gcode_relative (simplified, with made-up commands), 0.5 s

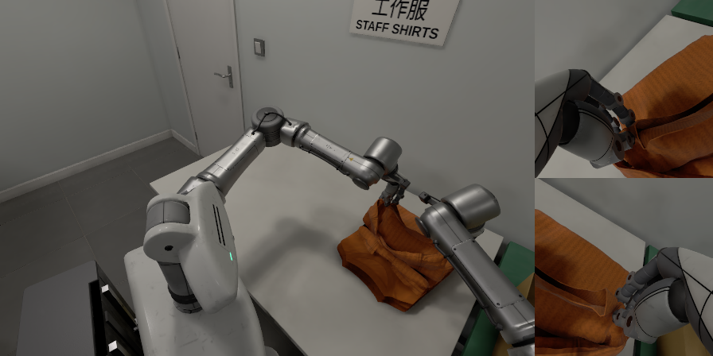R 690 -134 187, -11 0 -99, 99 -1 -11, 0, tips 19 50 131, 27 63 136, 7 60 136, -11 53 132. L 698 62 186, -10 1 -99, -99 0 10, 0, tips 19 -50 130, 29 -61 135, 5 -61 135, -11 -57 131. Base. Camera 52 -257 792, 40 67 -63, 85 -53 -2

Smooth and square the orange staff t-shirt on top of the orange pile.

T1 G91 G1 X1.7 Y-0.3 Z0.6
T2 G91 G1 X1.7 Y-0.3 Z0.1 A0.0 B0.2 C0.0 S0.0
T2 M100 (thumb) 0.1 -1.5 0.1
T2 M100 (middle) -0.1 1.2 0.1
T2 M100 (ring) 0.0 1.2 0.1
